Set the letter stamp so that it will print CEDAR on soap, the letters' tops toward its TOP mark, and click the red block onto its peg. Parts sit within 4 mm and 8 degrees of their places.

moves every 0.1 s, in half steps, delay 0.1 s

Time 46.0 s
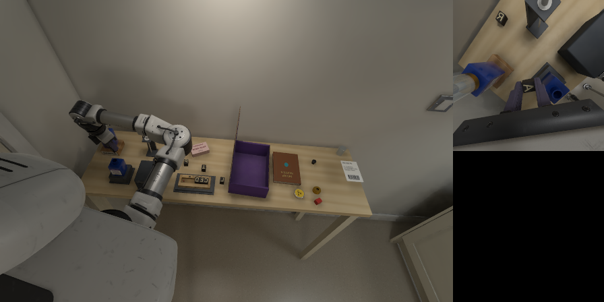C550 R386693416511598513576500435025e465641382

R527492492500538500500
R529494492500538500500
R529494490500540500500e517468487
R529496490500540500500e519464485
R529498490500540500500e517476487
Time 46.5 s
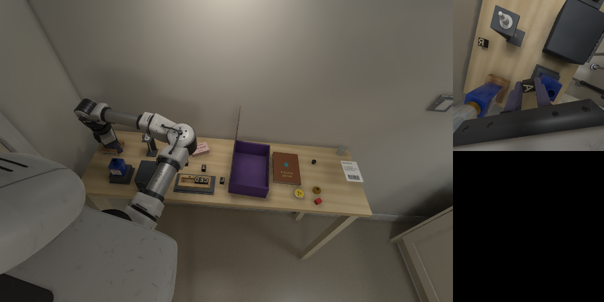C550 R393691414515598509548500412025e469637380

R527502490498540500500e517494491
R529502492500540500500
R529502492500538500500
R527502490500538498500
R527504490500540498500
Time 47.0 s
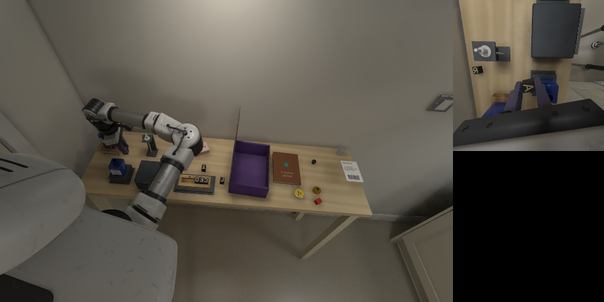C550 R401691412517599503515500401025e474634377

R527504490500540500500
R529504492500540500500
R527504492500538500500
R527506490500538500500
R527506490500540500500
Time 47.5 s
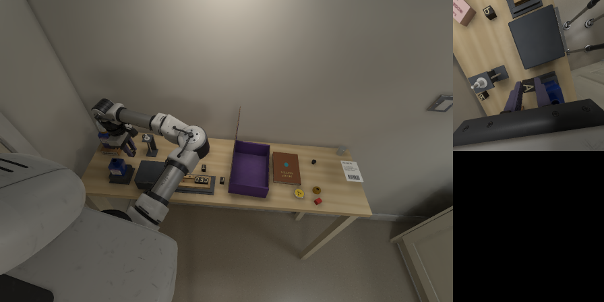C550 R408693409517598496479500402025e480633374

R527504490500540500500
R527504490500538500500
R527504492500538500500
R527504492500540500500
R527504490500540500500
